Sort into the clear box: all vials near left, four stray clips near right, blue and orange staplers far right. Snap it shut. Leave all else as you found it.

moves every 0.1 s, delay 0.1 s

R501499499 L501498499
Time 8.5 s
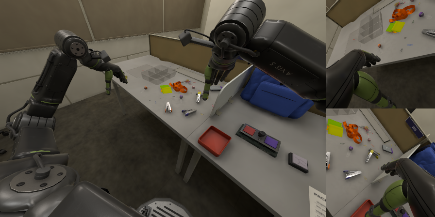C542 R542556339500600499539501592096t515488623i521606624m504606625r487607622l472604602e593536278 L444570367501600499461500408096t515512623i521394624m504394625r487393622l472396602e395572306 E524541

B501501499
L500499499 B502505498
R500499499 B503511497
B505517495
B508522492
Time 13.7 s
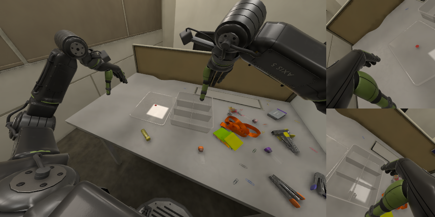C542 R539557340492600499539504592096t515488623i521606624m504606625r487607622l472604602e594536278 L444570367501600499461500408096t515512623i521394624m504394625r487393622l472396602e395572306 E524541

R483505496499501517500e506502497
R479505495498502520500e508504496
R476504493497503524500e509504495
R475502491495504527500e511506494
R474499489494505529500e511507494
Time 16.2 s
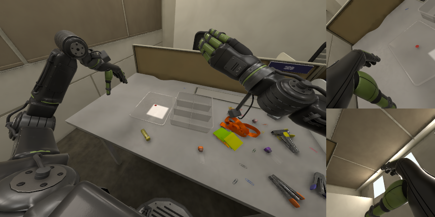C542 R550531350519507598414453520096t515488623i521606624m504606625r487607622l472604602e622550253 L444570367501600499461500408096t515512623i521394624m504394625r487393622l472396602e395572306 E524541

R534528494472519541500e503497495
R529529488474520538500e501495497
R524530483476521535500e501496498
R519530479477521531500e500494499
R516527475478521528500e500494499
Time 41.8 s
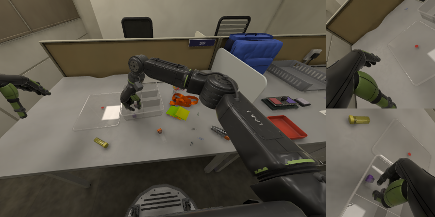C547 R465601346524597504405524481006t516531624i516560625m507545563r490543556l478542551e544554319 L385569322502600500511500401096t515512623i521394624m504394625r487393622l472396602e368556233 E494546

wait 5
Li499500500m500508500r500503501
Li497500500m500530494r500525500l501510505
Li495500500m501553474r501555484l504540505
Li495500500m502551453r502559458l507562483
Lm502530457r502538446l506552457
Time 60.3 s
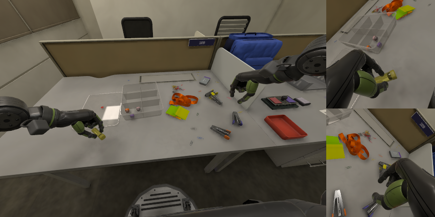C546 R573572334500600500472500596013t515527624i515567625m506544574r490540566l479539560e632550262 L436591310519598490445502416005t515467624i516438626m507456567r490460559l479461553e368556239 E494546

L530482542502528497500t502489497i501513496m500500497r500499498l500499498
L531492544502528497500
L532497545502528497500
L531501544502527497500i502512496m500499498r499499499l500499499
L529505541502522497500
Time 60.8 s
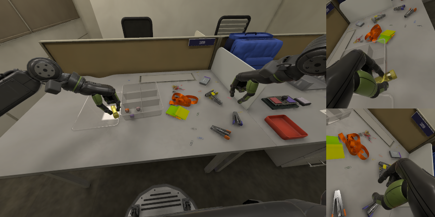C546 R573572334500600500472500596013t515527624i515567625m506544574r490540566l479539560e632550262 L451584330517597485413508451005t516467625i515438625m507456564r490459557l479460551e378558269 E494546

L525508535502517497500
L519510526502512498500
L513509518501507499500
L506505509501503500500
hold
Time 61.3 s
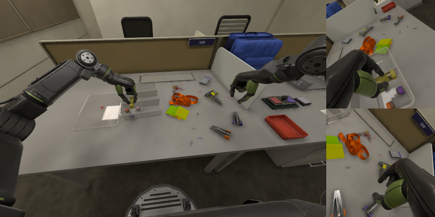C547 R573572334500600500472500596013t515527624i515567625m506544574r490540566l479539560e632550261 L463589347516597481403512479006t516467625i515439625m507455562r490458556l478459551e397562290 E494546

hold
hold
hold
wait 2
L499498498
hold
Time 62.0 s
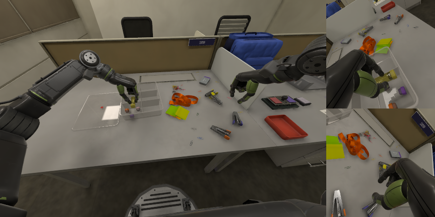C547 R573572334500600500472500596013t515527624i515567625m506544574r490540566l479539560e632550262 L464589348516597482403512479006t516467625i515439625m507455562r490458556l478459551e397562290 E494546

hold
L499499499
hold
L499507499e498500498
L499520498
L500527497500499499500
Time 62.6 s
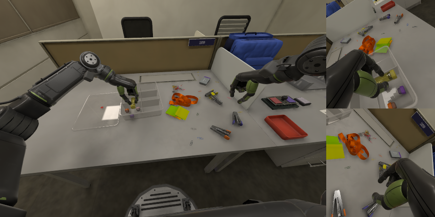C547 R573572334500600500472500596013t515527624i515567625m506544574r490540566l479539560e632550262 L463591348516597482403512479006t516467625i515439625m507455562r490458556l478459551e397562290 E494546

L500526497
L499517499500499500500
L499507499
hold
hold
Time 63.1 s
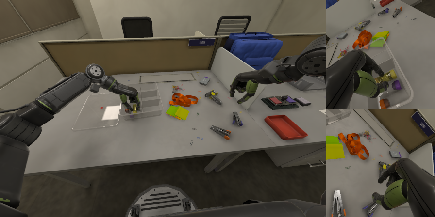C547 R573572334500600500472500596013t515527624i515567625m506544574r490540566l479539560e632550262 L463601347516597482403512478006t516467625i515439625m507455562r490458556l478459551e396568288 E494546

hold
Lt500494498i501506498
Lt500501500i500501500
Lt500502500i500498500
Lt500504500i500496500
Lt500504500i500495500
Lt500504500i500497500m500500501
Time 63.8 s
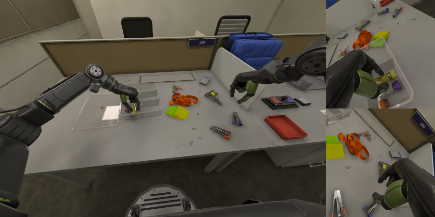C547 R573572334500600500472500596013t515527624i515567625m506544574r490540566l479539560e632550261 L463601347516597482403512478010t515470625i515436625m507455562r490458556l478459551e396568288 E494546

Lt500502500m500501505r500502503l501502502
Lm500501506r500502506l501502505
L499493499m499500506r500501505l500501504
L499483499m499499504r500500503l500500503
L500474499m499499503r500500502l500499503
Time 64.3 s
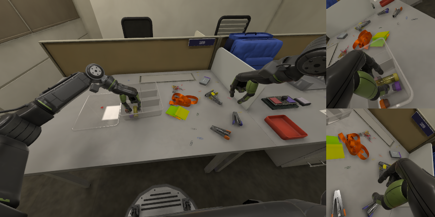C547 R573572334500600500472500596013t515527624i515567625m506544574r490540566l479539560e632550261 L463599347516597482403512478014t515473625i515433625m506456569r490460561l478461555e396566289 E494546

L500470499m500500502r500500502
L499476499m500500502r500500502l500500502
L499488499m500500502r500500502e499491500
Lm500500502r500500502l500500501e499494500
Lr500500502l501500501
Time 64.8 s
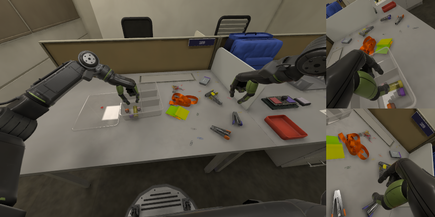C547 R573572334500600500472500596013t515527624i515567625m506544574r490540566l479539560e632550262 L463589347516597482403512478015t515474625i515433625m506455572r490460564l478460558e396562289 E494546

L499499499m500501501
Lt499501500i499498500
Lt500509502i499489502
Lt499523502i499475502m500500501
Lt500532499i500468498
Lt500529497i501474496
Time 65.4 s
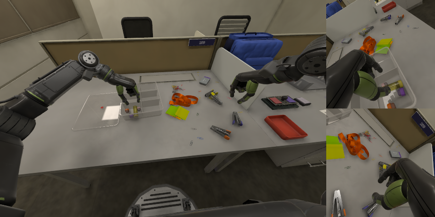C547 R573572334500600500472500596013t515527624i515567625m506544574r490540566l479539560e632550261 L463589347516597482403512478039t515489627i514414628m506456574r490460566l479460559e396561289 E494546

Ll500501501
hold
hold
hold
L508492493501498500500t500486501i499512501
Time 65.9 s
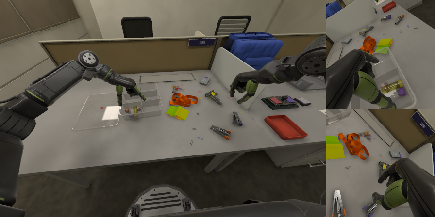C547 R573572334500600500472500596013t515527624i515567625m506544574r490540566l479539560e632550261 L463589347516597482403512478072t515512623i515395624m506456574r490460566l479461560e396561289 E494546

L518485486501495501500t500484501
L529486479502491502500t500487498i500513499
L538492473503487502500t500491493i500512489
L545496468503484503500t501489486i501514483
L548498464503481504500t501490485i501511485
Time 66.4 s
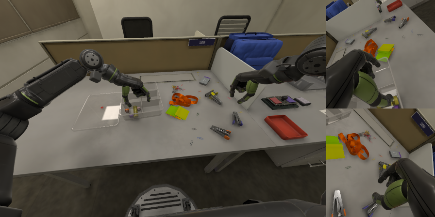C547 R573572334500600500472500596013t515527624i515567625m506544574r490540566l479539560e632550261 L476584340516598487407511466045t515494622i515413622m506456574r490460566l479461560e394558288 E494546

L550499464503479504500t501489489i501509493
L551499464503478504500t500495496i500499500
L551500465503478505500t500496498i500502499m500500499r500500499l500499499
L550502466502478505500t501496499i501505499m500501500r500499500
L549506467502479504500i501503499r500500501
